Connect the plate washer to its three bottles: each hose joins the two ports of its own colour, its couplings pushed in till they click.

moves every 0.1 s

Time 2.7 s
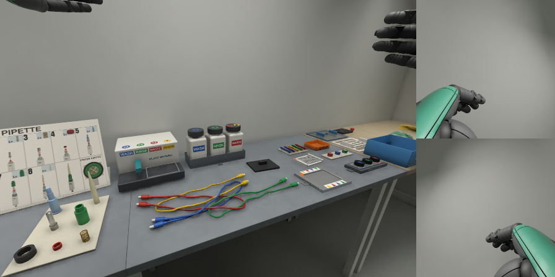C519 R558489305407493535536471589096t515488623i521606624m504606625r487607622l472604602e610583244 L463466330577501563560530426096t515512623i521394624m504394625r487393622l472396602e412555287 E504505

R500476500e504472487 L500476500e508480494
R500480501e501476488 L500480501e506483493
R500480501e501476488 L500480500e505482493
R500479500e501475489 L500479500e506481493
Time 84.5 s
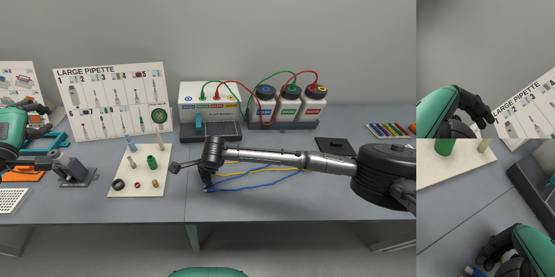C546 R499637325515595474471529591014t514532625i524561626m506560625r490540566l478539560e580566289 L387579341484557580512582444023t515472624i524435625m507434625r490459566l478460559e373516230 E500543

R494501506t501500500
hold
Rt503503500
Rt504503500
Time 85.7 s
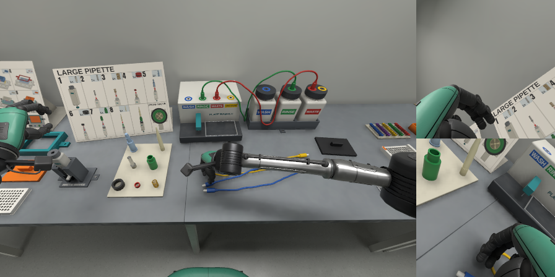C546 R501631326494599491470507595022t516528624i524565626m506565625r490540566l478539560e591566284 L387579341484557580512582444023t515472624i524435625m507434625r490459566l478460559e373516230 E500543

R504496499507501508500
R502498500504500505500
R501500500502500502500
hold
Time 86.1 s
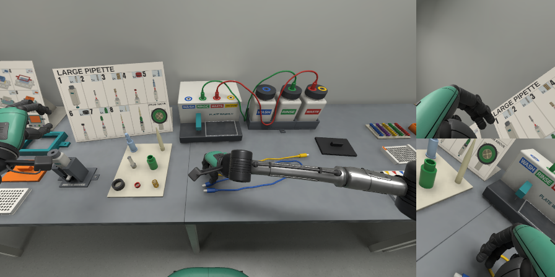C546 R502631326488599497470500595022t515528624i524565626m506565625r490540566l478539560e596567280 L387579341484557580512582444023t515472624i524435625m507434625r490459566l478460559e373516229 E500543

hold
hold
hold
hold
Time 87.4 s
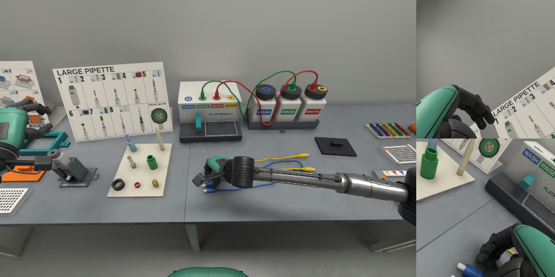C546 R503636325488599496470500595022t515529624i524565626m506565625r490540566l478539560e596569278 L387579341484557580512582444023t515472624i524435625m507434625r490459566l478460559e373516229 E500543

R499506504
R498505505
R498505505
R499505502e498499502
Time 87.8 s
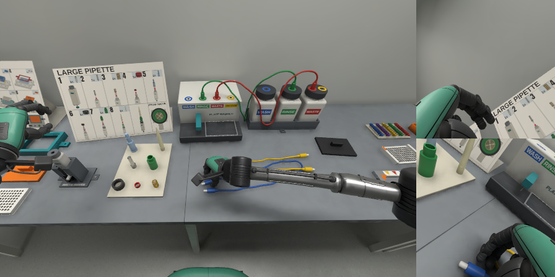C546 R502638327488599496470500595021t515528624i524565626m506564625r490540566l478539560e595570278 L387579341484557580512582444023t515472624i524435625m507434625r490459566l478460559e373516229 E500543

R500505500
R501505499m500502501
hold
hold
Rt500503500i500496500m500500501
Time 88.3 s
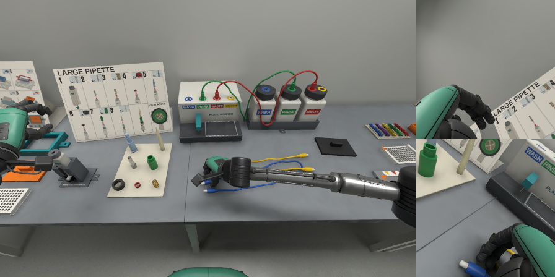C546 R502639327488599496470500595021t515529624i524565626m506564624r490540566l478539560e595569279 L387579341484557580512582444023t515472624i524435625m507434625r490459566l478460559e373516230 E500543

Rt500505500i500494500m500497501
Ri500493500
Rt500506500i500493500m500496501
Rt500503500i499493500m500496501
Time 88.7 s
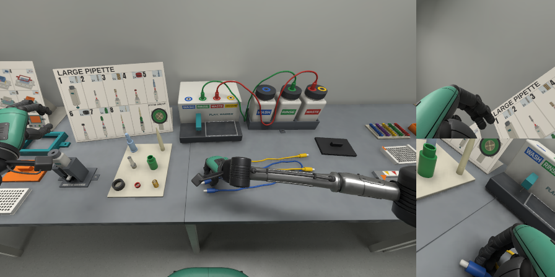C546 R502638328488599497470499595014t515532625i524559626m506562625r490540566l478539560e595569279 L387579341484557580512582444023t515472624i524435625m507434625r490459566l478460559e373516230 E500543

Rt500500499i499499499m500496500
Rt500500499m500496500
Rm500496501
hold
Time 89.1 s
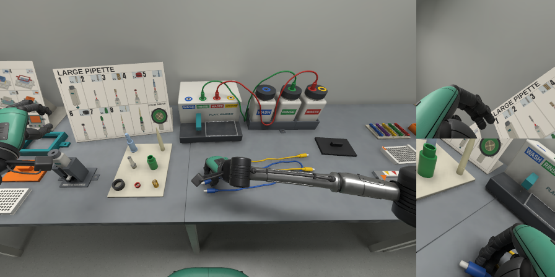C546 R502638328488599497470499595012t515531624i524559626m506557624r490540566l478539560e595569279 L387579341484557580512582444023t515472624i524435625m507434625r490459566l478460559e373516230 E500543

Rm500499501
Rt501510498i499495499m500498499r500500499l500500499
Rt502518494i499491497m500494497r500500497l501500497
Rt503524491i498488495m499490495
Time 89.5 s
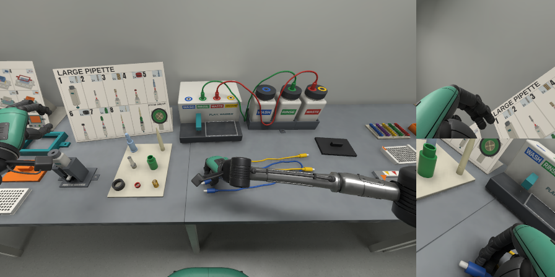C546 R502639328488599497470499595009t515533624i524558626m506556624r491540565l479539559e595569279 L387579341484557580512582444023t515472624i524435625m507434625r490459566l478460559e373516230 E500543

Rr500500497l501501497
Rt503523491i497488495r500500497l501500497
Rl500500498
Rr500500497l500500498
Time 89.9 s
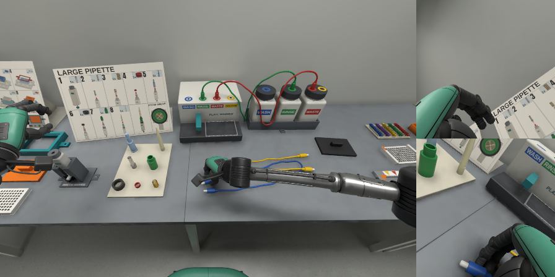C546 R502639327488599497470499595008t515534624i523558625m506556624r491540561l479539555e595569279 L387579341484557580512582444023t515472624i524435625m507434625r490459566l478460559e373516230 E500543

hold
R501502498r499501497l500501498
R501491498501499498500
R500477500504497497500
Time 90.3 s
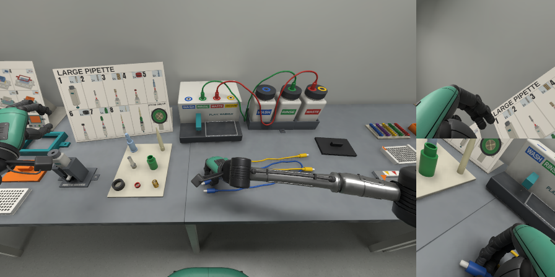C546 R503638327489599497469500595008t515534624i523558625m506556624r490540558l479540553e595569279 L387579341484557580512582444023t515472624i524435625m507434625r490459566l478460559e373516229 E500543

R496461507508494494500t502519493i499489496m500492497r500501499l500501498
R493455513512492490500t502516495i499491497m500493498e494481516
R489459520515490487500t502517494i499490497m500493497r500501499e487481520
R487468525516489486500t502516495r500501499e482484520
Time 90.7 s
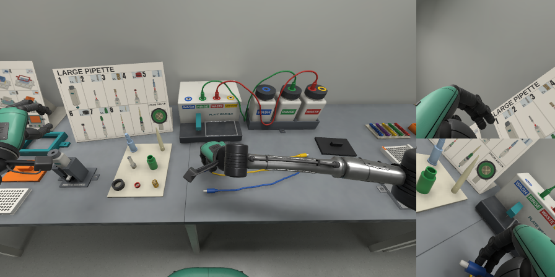C546 R500621333501599513458489590008t515534624i524558625m506556625r490541557l478541551e593562284 L387579341484557580512582444023t515472624i524435625m507434625r490459566l478460559e373516230 E500543

R486473528516488486500t502517495r500502499
R487474528517488486500
R487474528517488486500t502520493i497489496m499491496
R487474528517488486500t503522492i497488496m499490496
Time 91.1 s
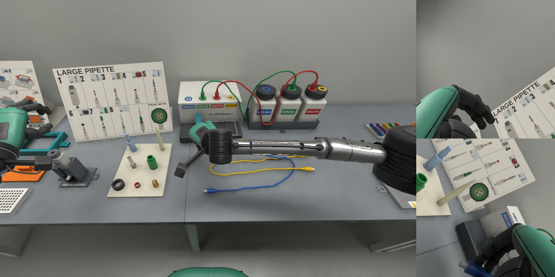C546 R495610345517591537440480578008t515533624i524557626m506556625r490543556l478541551e585557291 L387579341484557580512582444023t515472624i524435625m507434625r490459566l478460559e373516229 E500543

R487475528517488486500t503525491i497487495m499489495e484483512
R487475528517489487500i497486495e485483511
R487475528517489487500t503525490m499489494e485483510
R487475528517488486500t503523491i498487495m500489495
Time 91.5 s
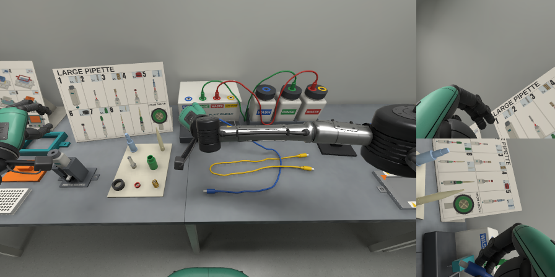C546 R490599358526575561424476561008t515534624i524557626m506556625r490543556l478541551e579550296 L387579341484557580512582444023t515472624i524435625m507434625r490459566l478460559e373516229 E500543

R488475528517488486500t503525490i498485494m500488494
R489476529517488486500t503523491i497487495m500489495
R489478532517488487500t503526490i496486494m498488494
R489480535517488487500
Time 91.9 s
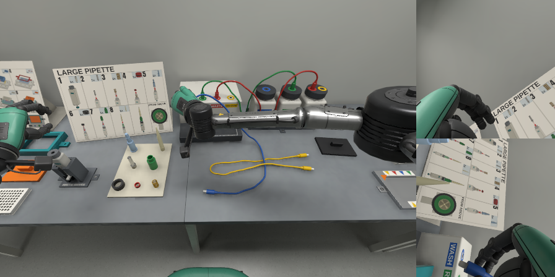C546 R485588372526552581411481541008t515534624i524557626m507556625r490543556l478541551e573544299 L387579341484557580512582444023t515472624i524435625m507434625r490459566l478460559e373516229 E500543

R490482540517488486500e485489505
R492484544517488486500e484491504
R493487546516488487500e481498504
R494491544514490489500e480504502
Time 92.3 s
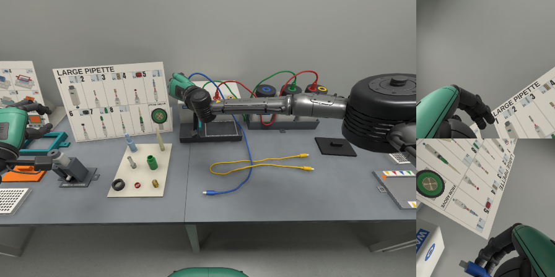C546 R481580390519526595403493522008t515534624i524557626m506555625r490543556l478541551e566541300 L387579341484557580512582444023t515472624i524435625m507434625r490459566l478460559e373516229 E500543

R496495535511492492500e482507502
R497496524508494494500
R499499512
R500499504t502519493i498489496m500491496l500501500
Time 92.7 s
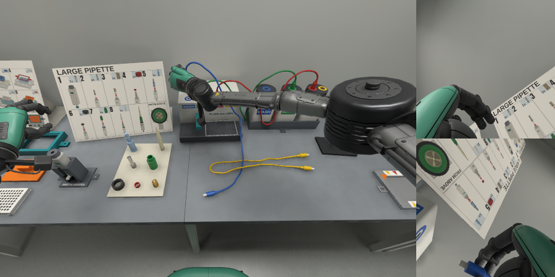C546 R480578402513513598401500513008t515534624i524557626m506555625r490543556l478541551e560543301 L387578340484557580512582444023t515472624i524435625m507434625r490459566l478460559e373516229 E500543

Rt502519494
hold
hold
hold
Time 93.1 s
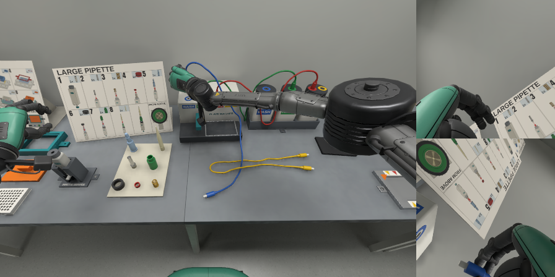C546 R480578402513513598401500513008t515533625i524557626m507555625r490543556l478542551e560543301 L387578340484557580512582444023t515472624i524435625m507434625r490459566l478460559e373516229 E500543

hold
hold
R500509500502500502500
R499518500503500503500
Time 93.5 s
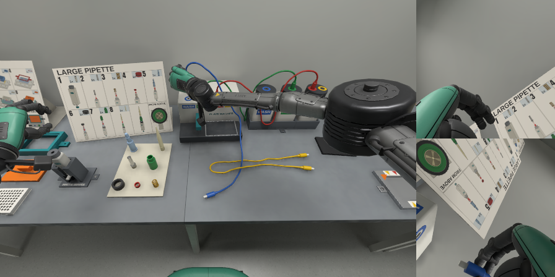C546 R480579402513512598401499513008t515533625i524557626m507555625r490543556l478542551e560545301 L387578341484557580512582444023t515472624i524435625m507434625r490459566l478460559e373516229 E500543

R499528499503500504500t502521493i497488496
R498530499503500504500t502520493i497489496
R499527499t502521493i497488496
R500518500501500501500t502520493i498488496
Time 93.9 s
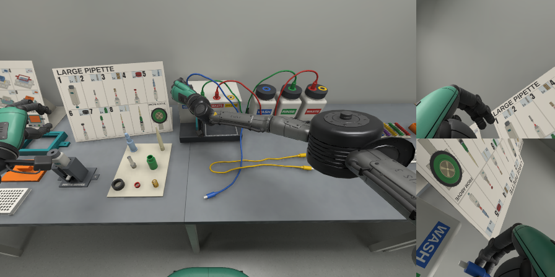C546 R479591401512509599401493513008t515533625i523557626m507555625r490543556l478542551e557556298 L387578340484557580512582444023t515472624i524435625m507434625r490459566l478460559e373516229 E500543

R500508500
hold
hold
R501500500
